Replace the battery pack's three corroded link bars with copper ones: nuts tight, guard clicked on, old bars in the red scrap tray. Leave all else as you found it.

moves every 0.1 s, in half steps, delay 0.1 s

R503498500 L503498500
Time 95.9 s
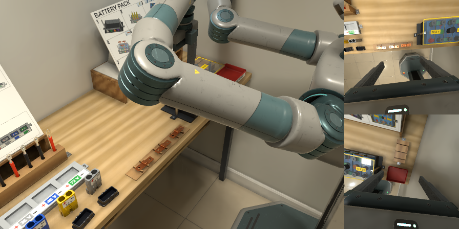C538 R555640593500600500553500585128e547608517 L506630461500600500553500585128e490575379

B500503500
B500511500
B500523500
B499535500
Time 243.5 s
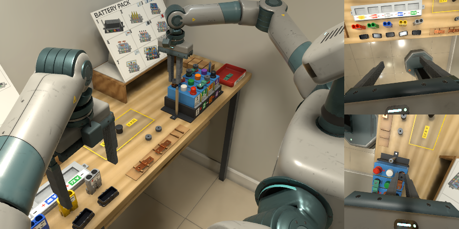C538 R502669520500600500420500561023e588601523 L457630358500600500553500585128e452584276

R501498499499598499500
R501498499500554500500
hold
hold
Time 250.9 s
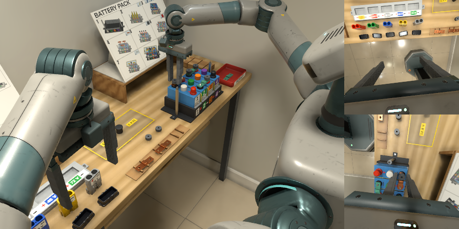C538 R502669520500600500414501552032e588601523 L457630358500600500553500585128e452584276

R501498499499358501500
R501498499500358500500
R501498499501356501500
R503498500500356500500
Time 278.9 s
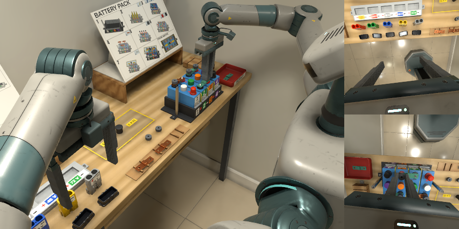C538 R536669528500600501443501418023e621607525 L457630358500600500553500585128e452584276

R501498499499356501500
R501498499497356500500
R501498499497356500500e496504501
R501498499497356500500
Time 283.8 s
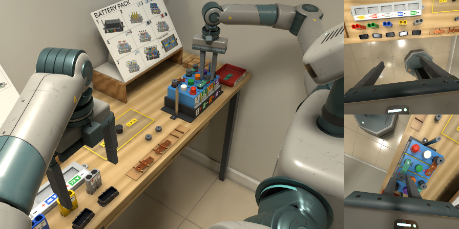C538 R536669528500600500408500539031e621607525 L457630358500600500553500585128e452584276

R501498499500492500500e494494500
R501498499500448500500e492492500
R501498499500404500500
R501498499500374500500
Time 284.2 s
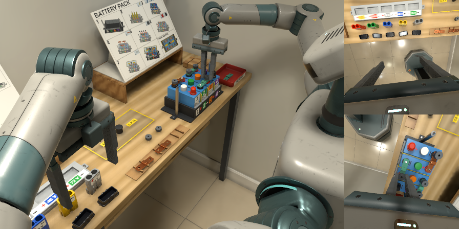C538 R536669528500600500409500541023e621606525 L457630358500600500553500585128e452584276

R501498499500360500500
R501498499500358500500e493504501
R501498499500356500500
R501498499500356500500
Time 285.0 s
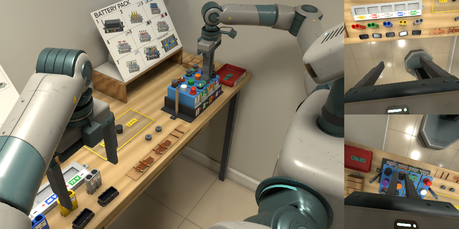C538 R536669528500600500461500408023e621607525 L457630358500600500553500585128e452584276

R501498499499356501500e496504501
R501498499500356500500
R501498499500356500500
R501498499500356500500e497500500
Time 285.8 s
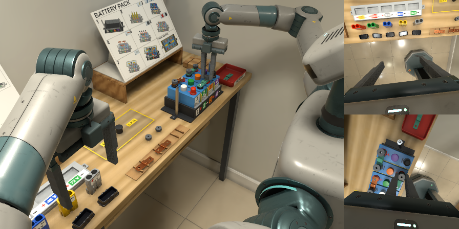C538 R536669528500600500595500470023e621609525 L457630358500600500553500585128e452584276

R501498499500356500500
R501498499500356500500
R501498499500356500500
R501498499500356500500e494498500
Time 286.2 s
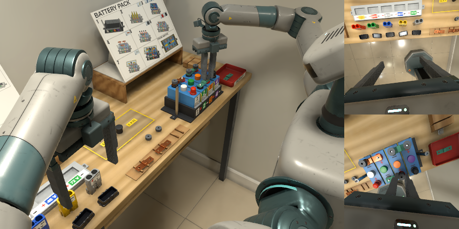C538 R536669528500600500586500551023e621609525 L457630358500600500553500585128e452584276

R501498499500362500500
R501498499500402500500
R501498499500446500500
hold
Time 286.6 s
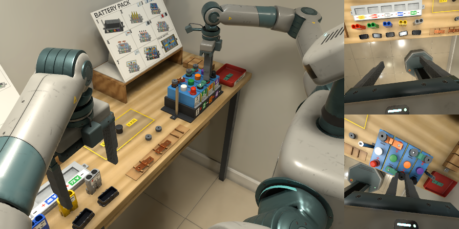C538 R536669528500600500527500596023e621610525 L457630358500600500553500585128e452584276

hold
hold
hold
R501498499500504500510
R501498499500516500509
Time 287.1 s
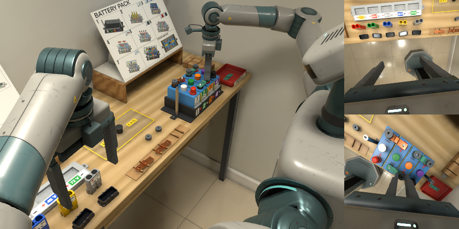C538 R536669528500600500518500598023e621610525 L457630358500600500553500585128e452584276

R501500499500554500500
R500498497500596500500
R500498497500626500500e497494500
R500498497500638500500
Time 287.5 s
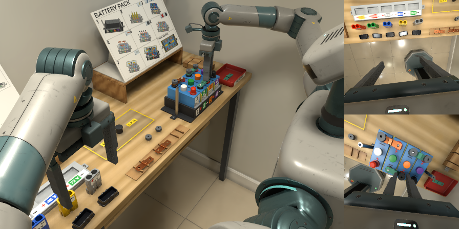C538 R536669528500600500542500591032e621610525 L457630358500600500553500585128e452584276

R501498499500640500500
R501498499500642500500
R501498499501642499500
R501498499501642499500e494494500
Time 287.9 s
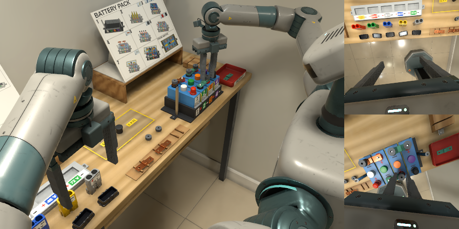C538 R536669528500600500595500533032e621609525 L457630358500600500553500585128e452584276

R501498499501642499500
R501498499501642501500
R500496497501644501500e497496500
R501498499500644500500
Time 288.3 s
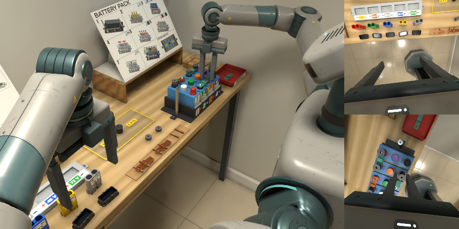C538 R536669528500600500588500453032e621609525 L457630358500600500553500585128e452584276

R501498499500642500500
R501498499500642500500e496490499
R501498499501642499500
R500496497501642499500
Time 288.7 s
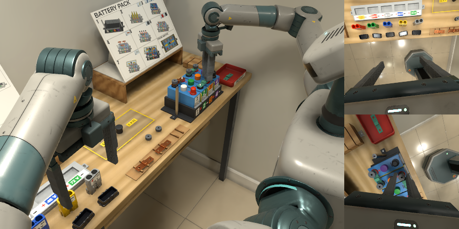C538 R536669528500600500525500403032e621608525 L457630358500600500553500585128e452584276

R500498497501642499500
R500498497500642500500
R501498499501642501500e497494500
R501498499500642500500
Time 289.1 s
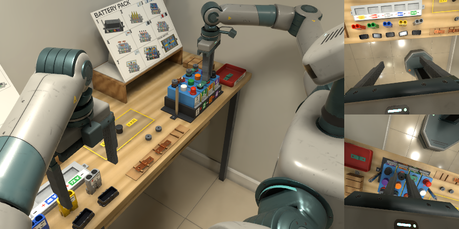C538 R536669528500600500446500416032e621608525 L457630358500600500553500585128e452584276

R503498497501642499500
R503498497501644499500
R501498499501644499500e496490499
R501498499500636500500
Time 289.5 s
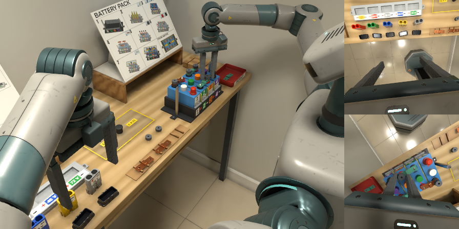C538 R536669528500600500401500483032e621607525 L457630358500600500553500585128e452584276

R501496499500600500500
R500496497500560500469
R501498499500522500500
R501498499500494500500
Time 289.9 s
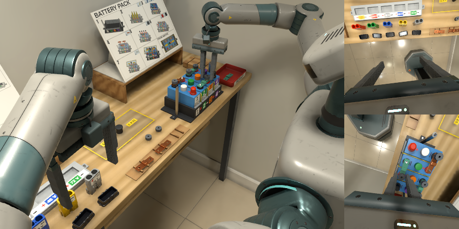C538 R536669528500600500411500545024e621606524 L457630358500600500553500585128e452584276

R501498499500448500500
R501498499500404500500
R501498499501372501500
R501498499501360501500e496504501
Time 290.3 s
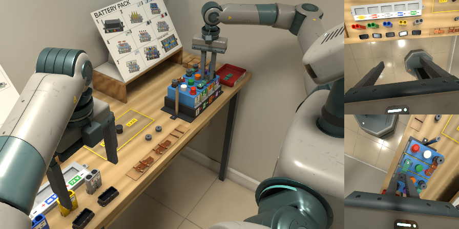C538 R536669528500600500403501525024e621606525 L457630358500600500553500585128e452584276

R501498499500358500500
R501498499499358501500
R501498499499356501500e497500500
R501498499499356501500
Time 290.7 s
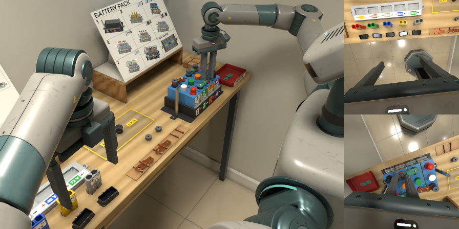C538 R536669528501600500415501447024e621607525 L457630358500600500553500585128e452584276

R501498499499356501500
R501498499499356501500
R501498499499356501500e496504501
R501498499499356501500
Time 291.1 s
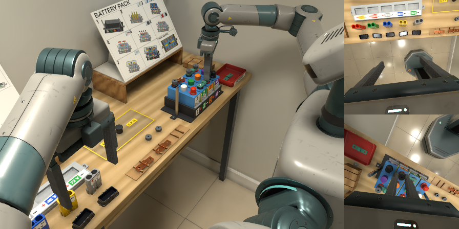C538 R536669528500600501482501402024e621608525 L457630358500600500553500585128e452584276

R501498499497356500500
R501498499497356500500e497500500
R501498499497358500500
R501498499497358500500
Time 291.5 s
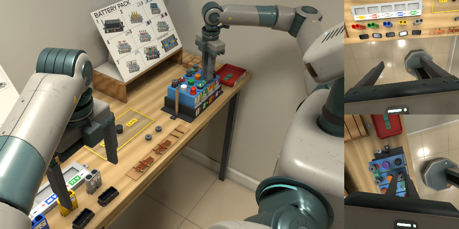C538 R536669528500600501561501421024e621608525 L457630358500600500553500585128e452584276

R501498499499356499500
R501498499500356500500
R501498499500356500500e493502501
R501496499500356500500
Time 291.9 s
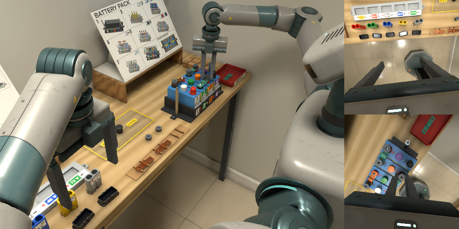C538 R536669528500600500600500491024e621609525 L457630358500600500553500585128e452584276

R501496499500356500500
R501496499500356500500e494498500
R501496499500356500500
R501496499500364500500
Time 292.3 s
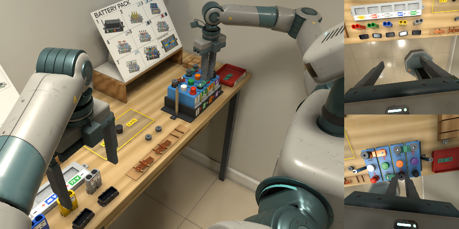C538 R536669528500600500574500568024e621610525 L457630358500600500553500585128e452584276

R501494499500402500500
hold
R500494497
R500496497500496500500
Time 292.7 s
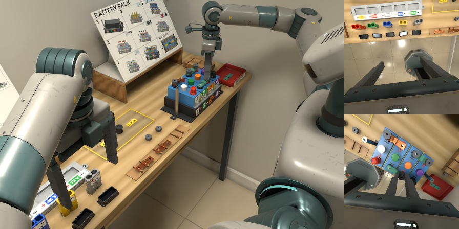C538 R536668528500600500520500598024e621610525 L457630358500600500553500585128e452584276

hold
R501498499
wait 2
R501486499
R499474499
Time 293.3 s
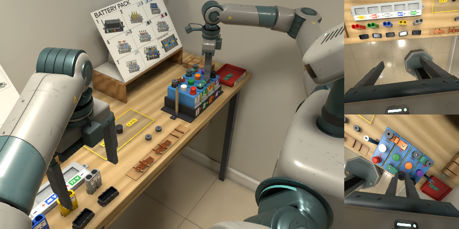C538 R536668528500600500519500598024e621610525 L457630358500600500553500585128e452584276

R486460500
R467456501500504500500
R434464504500506500500e428470501
R404478505500510500500
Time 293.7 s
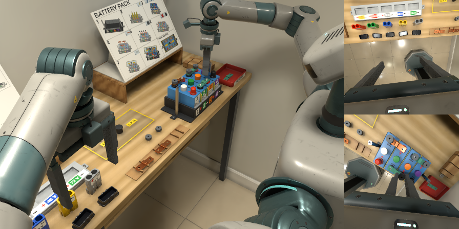C538 R533662528500600499520501598024e618608525 L457630358500600500553500585128e452584276

R390492508501512499500
R392502508503512500500
R418516505503510500500
R446526503
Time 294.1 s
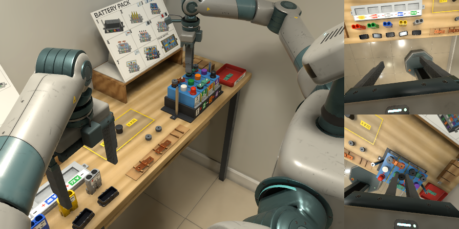C538 R515661530501600499526500597024e601604525 L456630358500600500553500585128e452584276

R473532501
R490528501
hold
R501508499
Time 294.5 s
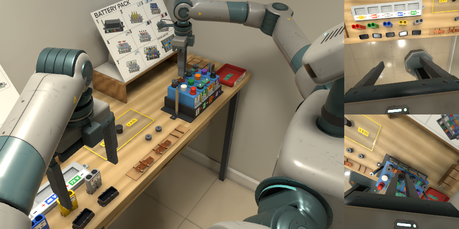C538 R510666531501600500528500596024e595605525 L457630358500600500553500585128e452584276

hold
hold
hold
R501502499
R503506500
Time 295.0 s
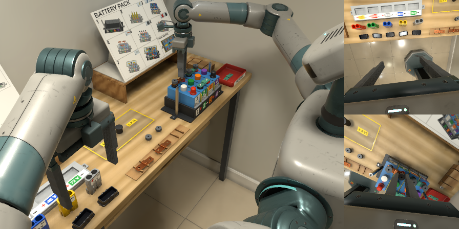C538 R510667531501600500528500596024e595606525 L457630358500600500553500585128e452584276

R503510500
R503510500500508503500
R501508499500546503500
R501502499500590500500e499494499
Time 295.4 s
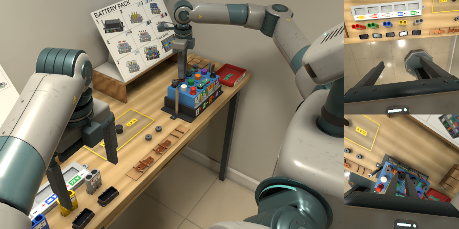C538 R510669531500600500530500595024e595607525 L457630358500600500553500585128e452584276

R501502499500622500500
R501502499500636500500
R501502499500640500500
R501502499500642500500e496494499
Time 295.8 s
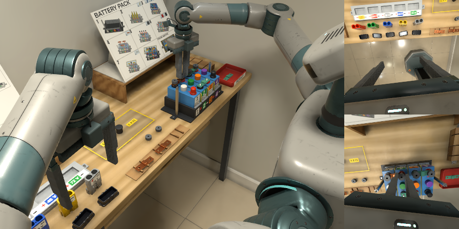C538 R510669531500600500583500556024e596606525 L457630357500600500553500585128e452584276

R501502499500642500500
R501502499500642500500
R501502499500642500500
R501502499500642500500e493494499
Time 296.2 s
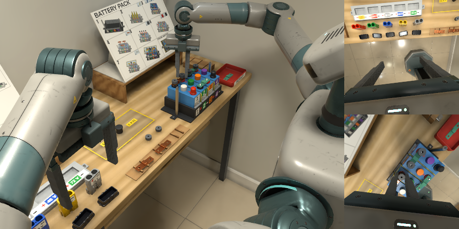C538 R510669531500600500598501478024e596605525 L457630357500600500553500585128e452584276

R501502499500642500500
R501502499500642500500
R501502499500642500500e492488497
R501502499499642499500
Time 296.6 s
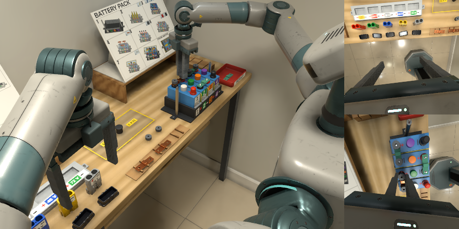C538 R510669531500600500551501414024e596604525 L457630357500600500553500585128e452584276

R501502499499642499500
R501502499499642499500
R501502499499642499500
R501502499500642500500e493494499
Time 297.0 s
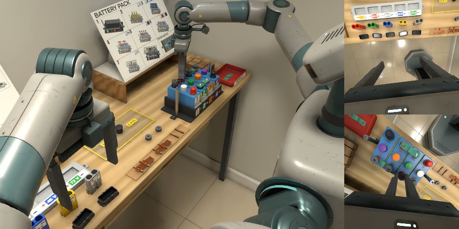C538 R510669531500600500472500404024e595602524 L457630357500600500553500585128e452584276

R501502499500642500500
R501502499500642500500
R501502499499642499500e492490497
R501502499499642499500
